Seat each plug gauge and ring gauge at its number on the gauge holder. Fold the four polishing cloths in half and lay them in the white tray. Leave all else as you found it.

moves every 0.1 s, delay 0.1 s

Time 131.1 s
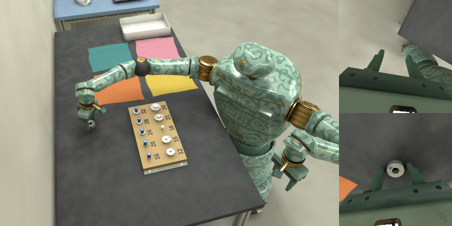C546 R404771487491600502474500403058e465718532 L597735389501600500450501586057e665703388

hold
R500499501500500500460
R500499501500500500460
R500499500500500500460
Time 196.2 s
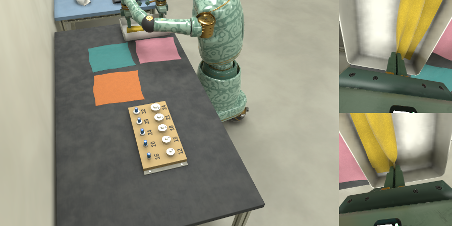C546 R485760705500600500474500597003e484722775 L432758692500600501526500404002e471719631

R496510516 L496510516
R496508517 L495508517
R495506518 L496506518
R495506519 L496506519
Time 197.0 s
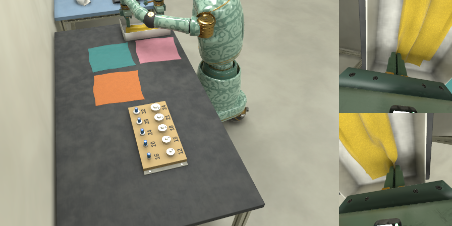C546 R481767720500600500474500597003e490727789 L429765706501600500526500404002e473722649

R498502508 L498502508
R499501504 L499501504
R500500502 L500500502
hold
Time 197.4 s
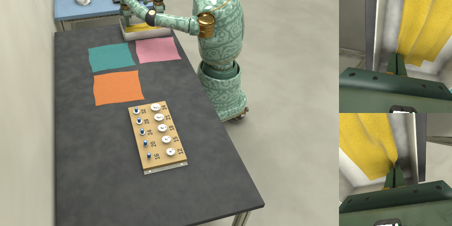C546 R480768723500600500474500597003e492728792 L428766709500600500526500404002e474722654

hold
hold
R501499500500500500519 L501499500500500500520
hold
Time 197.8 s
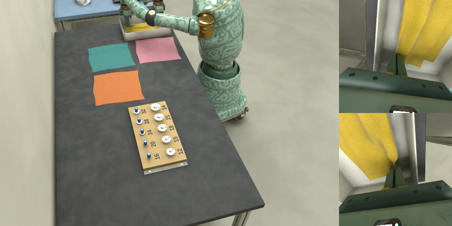C546 R480768723500600500474500597004e492728793 L428766709500600501526500404002e474722654

hold
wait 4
R500498500 L500498500
R500496500 L500496500
R501492501 L500491501
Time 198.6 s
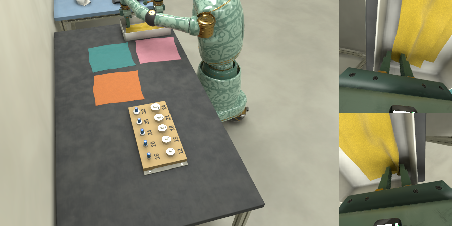C546 R480768723500600500474500597022e492727793 L428766709500600500526500404022e474722655

R501488501 L500487501
R501484500 L501483500
R501481498 L501481498
R502480496 L501480496
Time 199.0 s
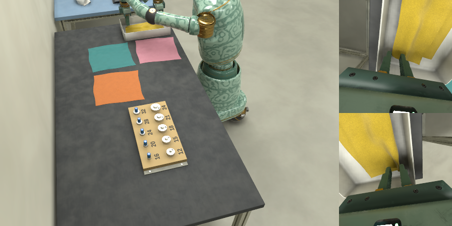C546 R480763723500600500474500597022e492725793 L428761710500600500526500404022e475720656

R502480495 L502480494
R503481492 L503481492
R503482489 L503482489
R504483488 L504483488
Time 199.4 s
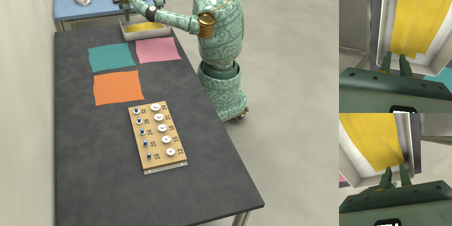C546 R480755721500600500474500597022e491719790 L428753707500600501526501404022e474715654

R504484489 L504484488
R504486491 L504486491
R503488492 L503488492
R502492495 L502492495
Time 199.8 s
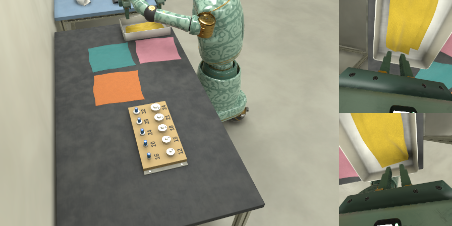C546 R482749717500600500474500597022e489715785 L429747703500600501526501404022e473712648

R502495497 L501495497
L501497499
R501499499
hold
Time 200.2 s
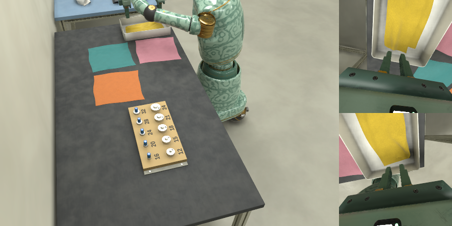C546 R482747715500600500474500597022e488713784 L430745701500600501526501404022e473711647

L501500500
R500500500500500500492 L501500500500500500492
R500501499 L502502499
R501504497 L503504497
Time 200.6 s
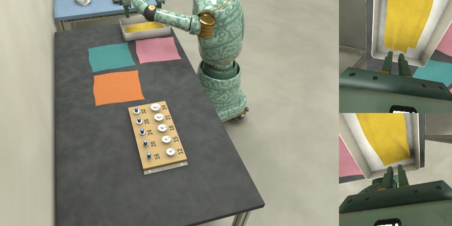C546 R482747715500600500474500597014e488713784 L430745701500600501526501404014e473711647

R501508493 L504509495
R501513490 L505513492
R501517487 L507517491
R501519486 L507519490
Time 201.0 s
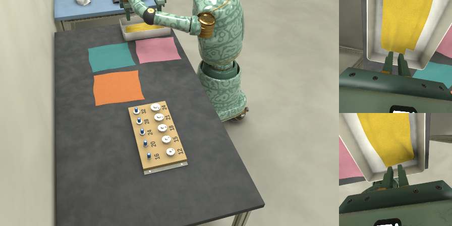C546 R482751712500600500474500597014e487715782 L431749699500600501526501404014e472713643

R501520488 L507521491
R501522490 L506523493
R500523492 L504524495
R500523494e499520496 L503523497
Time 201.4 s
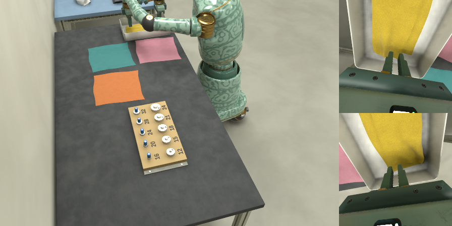C546 R482760707500600500474500597014e485721777 L434759695500600501526501404014e471720636

R500521497 L502520499
R501519499 L502518500
R501513500 L501513500
R501508500 L501507500
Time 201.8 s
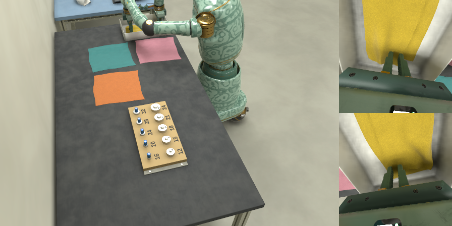C546 R482769706500600500474500597014e485728776 L434767695500600500526500404014e471726634

L500502500
hold
L501500500
hold
hold
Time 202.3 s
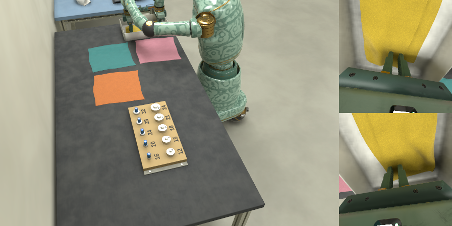C546 R482770706500600500474500597014e485729777 L434769695500600501526500404014e471728634

hold
hold
R500500500
hold
hold
R501501500
L500500500
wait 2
L501500499
hold
R501500500
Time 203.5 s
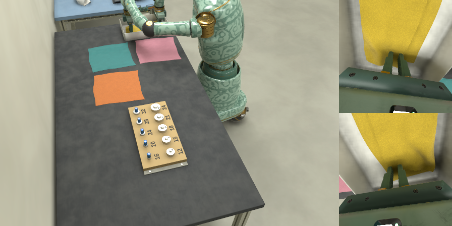C546 R482770706500600500474500597014e485730777 L434769695500600501526500404014e471728634

L500500500
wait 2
L501500500
L502500499
R502500501 L503500498
R504500501 L504500497
R505500501 L506500497
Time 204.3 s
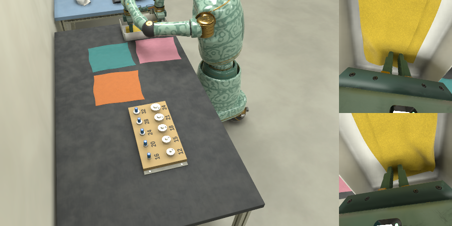C546 R482770706500600500474500597014e485730777 L435769695500600501526501404014e471728633

R505500501 L507500496
R505500501 L507500496
R505500501 L506500496
R505500501 L506500496
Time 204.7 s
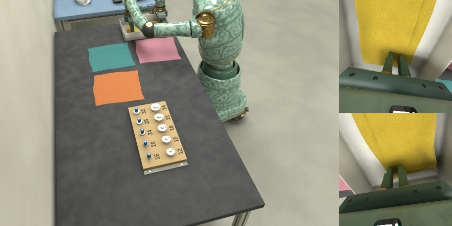C546 R484770706500600500474500597014e485730777 L437769693500600501526501404014e471728630

R505500501 L506499496
R505500501 L507500496
R505500502 L507500497
R505500502 L507499497
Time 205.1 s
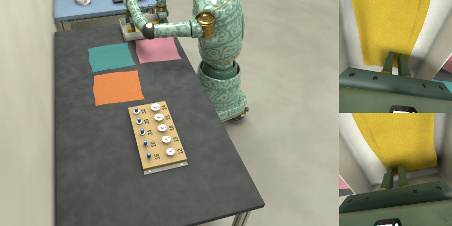C546 R486770707500600500474500597014e485730778 L439769691500600501526501404014e471728627

R504500501 L506499497
R504500501 L505500496
R504500501 L505500497
L504500498
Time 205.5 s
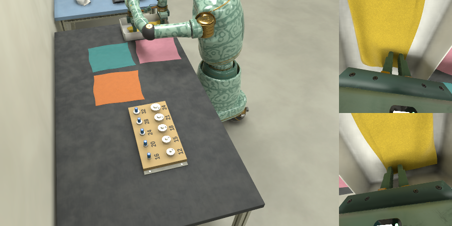C546 R487770707500600500474500597014e486730778 L441769690500600501526501404014e471728625

R502500500 L503500499
hold
hold
hold
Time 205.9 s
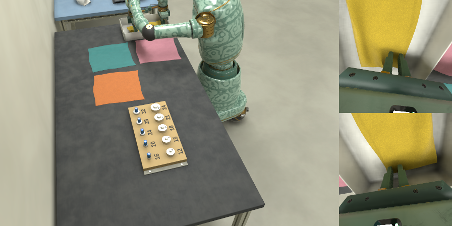C546 R488770707500600500474500597014e486730778 L442769689500600501526500404014e471728624

hold
R501497500 L501497500
R501494500 L501493500
R501487500 L500486500
R501481500 L500479499
R501475498 L499474498
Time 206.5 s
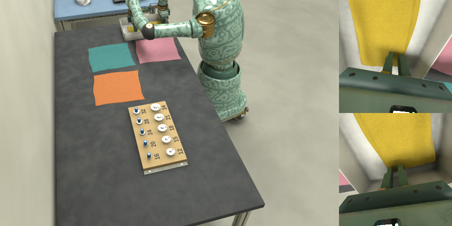C546 R488768708500600500474500597014e485729778 L442766689500600501526500404014e471726624

R501473496500499500500 L497472496500499500500
R502472493500498500500 L495471494
R502472491500498500500 L493472492500498500500
R501472490500498500500 L492472492500498500500
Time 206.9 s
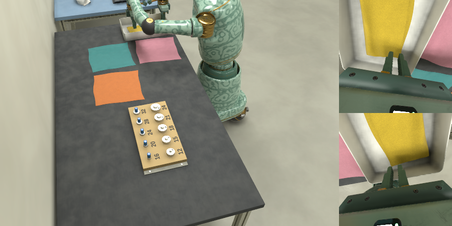C546 R488757706500600500473500596014e484721776 L441755688500600501527501404014e471717624

R501473490500498500500 L492473491500498500500
R502476491500498500500 L493476492500498500500
R502480492500498500500 L494479493500498501500
R501485494 L496484496
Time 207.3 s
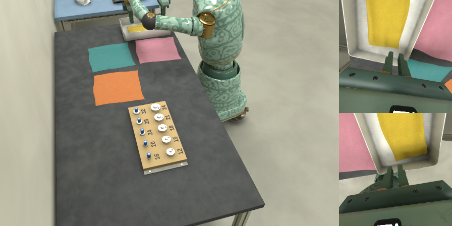C546 R489746702500600500470500595014e484712771 L438744684500600501530501405014e472710624

R500490497 L497490497
R500496499
L500498500
hold
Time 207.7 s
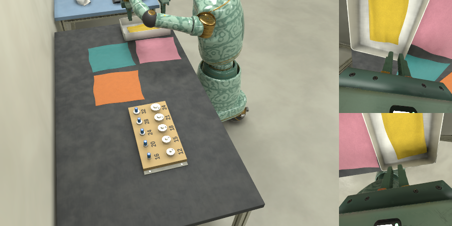C546 R488742700500600500469500595014e484709769 L436740683500600501531501405014e473707624

R501499500 L501499500
R501499500500499500536 L501500499500499500536
R501499499500498500500 L502500497500498500500
R501500499500497501500 L503500494500497500500
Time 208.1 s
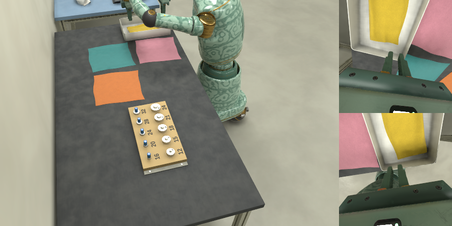C546 R488742700500600500468500595016e484709769 L436739683500600501531501405029e473706624

R501500499500494501500 L505500488500495500500
R501500498500492500500 L508500483500492500500
R501500496500489500500e499501497 L511499477500488500500
R501500495500486500500e499501496 L513499472500486499500
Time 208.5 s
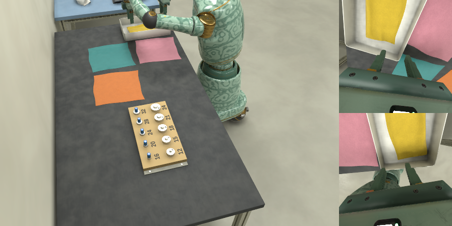C546 R489742700500600500461500592050e484708769 L438740678499600501539501408050e474706618

R501500495500484500500 L514500469499485499500
R500500495500484500500 L515500469499484500500
R499500495500484500500 L517500470500484500500
R498500494500485500500 L518500470500484499500
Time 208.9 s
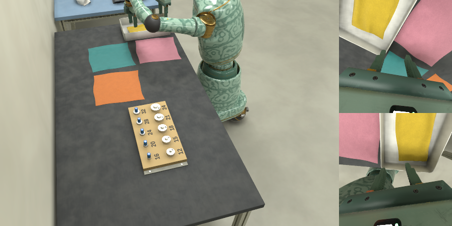C546 R489742698500600500442500581050e484708767 L443740666499600500558501418050e478704605

R497501493500485500500 L518501471500484499500
R496501492500484501500 L518500472500484500500
R496501492500484501500 L519500473499485500500
R496501492500484500500 L520500474499484499500
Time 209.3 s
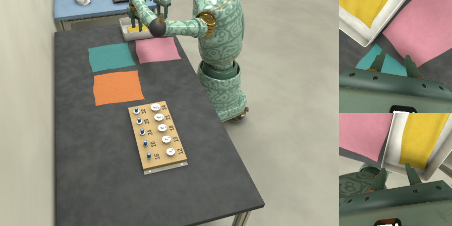C546 R487743695500600500425500566050e484706765 L450741654499600501575501434050e485702592

R495501493500484500500 L520501476500484499500
R493502492500484500500 L520502476500484500500
R494502491500484500500 L521503476500484500500
R494503490500485500500 L521503477500485499500
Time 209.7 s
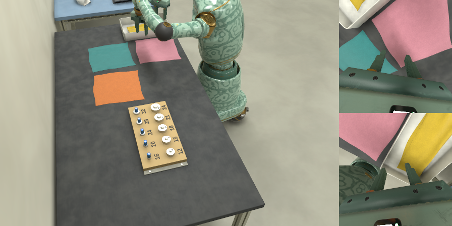C546 R484743692500600500412500547050e484704762 L458741643499600501588501453050e493702581

R493504488499485501500 L522503478499485499500
R493504487499484501500 L522504479499484499500
R494504487500484500500 L523504480500484500500
R493505486500484500500e499501486 L523505480500484500500
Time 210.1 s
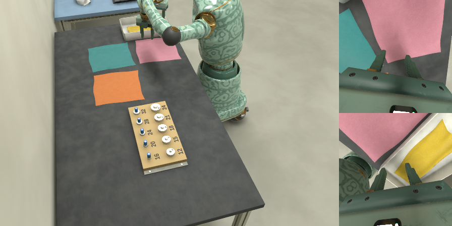C546 R481745687500600500403500526050e483703758 L467743634499600500597501474050e502702572

R493506485500485500500e499502486 L523505482500485500500
R492506486500485500500e499503486 L522505484500485499500
R492505486500485501500 L522506485499485499500
R493505485500485501500 L521505486499485499500
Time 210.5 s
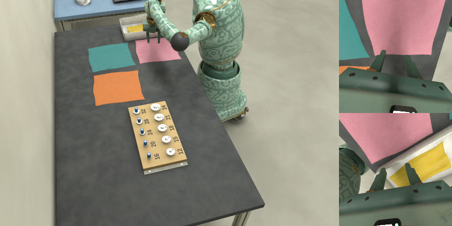C546 R478748681500600500400500503050e483704752 L476746626499600501600501497050e512705564

R494505487500487500500 L519504489500487500500
R495504489499489500500 L515503491500489500500
R497502492499493500500 L510503494500493500500
R499501495500496501500 L506501497500496499500
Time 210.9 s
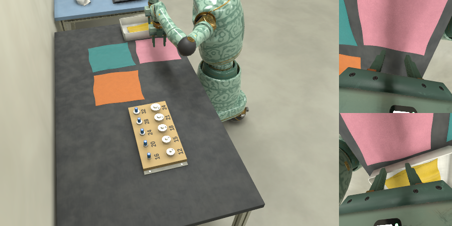C546 R475750675500600500401500484050e483704747 L484748621499600500599501516050e520709560

L503500499
R500500500
hold
hold
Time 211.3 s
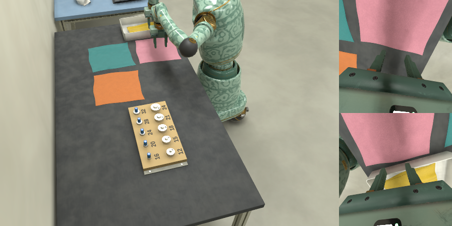C546 R475750674499600500402499480050e483704746 L485748620500600500598500520050e521709559

R501502500 L501502500
R501505500 L501506500
R500511500 L501512500
R500516500 L500516500
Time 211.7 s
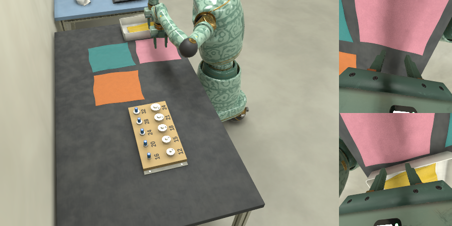C546 R475751674499600500402499480050e483704746 L485749620500600500598500520050e522710559

R501521500 L500521500
R501523500 L500523500
R500524500 L500524500
R500523500 L500524500
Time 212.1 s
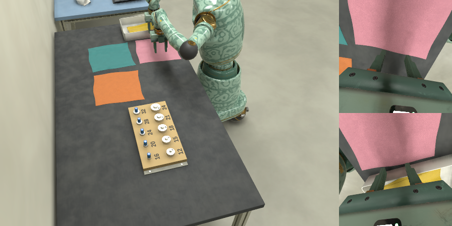C546 R475760674499600500402499480050e482710746 L485758620500600500598500520050e522713558

R500522500 L500523500
R501519500 L500519500
R501513500 L500513500
R501508500 L501508500
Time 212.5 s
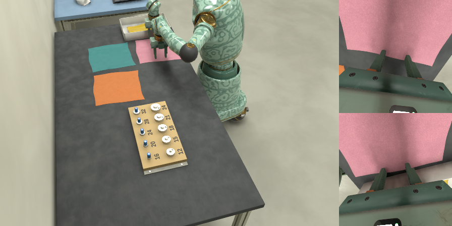C546 R474769674499600500402499480050e481715746 L485768620500600500598500520050e522717558

L501503500
hold
L500499500
hold
hold
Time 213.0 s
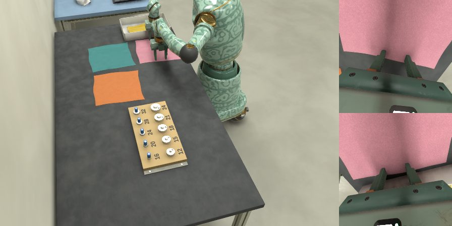C546 R475771674499600500402499480050e481717746 L485770620500600500598500520050e522717558

R500501501 L501500500
R500502501 L501501500
R501502500 L500502500
R501503500 L500502500
L500502500
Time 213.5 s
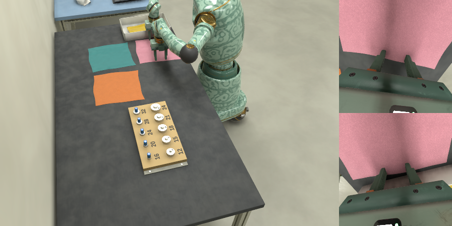C546 R475772674499600500402499480050e481717746 L485770620500600500598500520050e522717558

hold
R500502500 L500502500500499500500
hold
L500502500500500500500
hold
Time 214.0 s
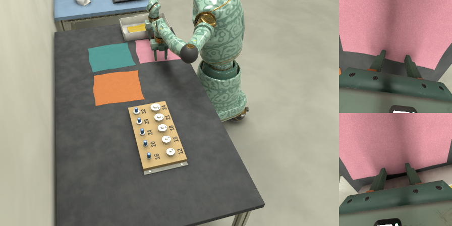C546 R475772674500600500402500480050e481717746 L485770620499600500598501520050e522718558

hold
R501502500500500500500
hold
hold
L500501500
hold
R501503500
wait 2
R501502500500500499500
L500502500
R501503500500500499500
hold
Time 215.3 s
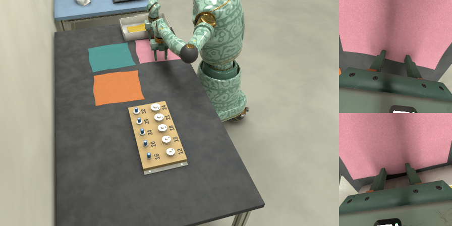C546 R475772674500600500402500480050e481717746 L485770620499600500598501520050e522718558

R501502500
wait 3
R501503500500500499497 L500502500500500500497
hold
R501502500500500500497
L500501500500500500508
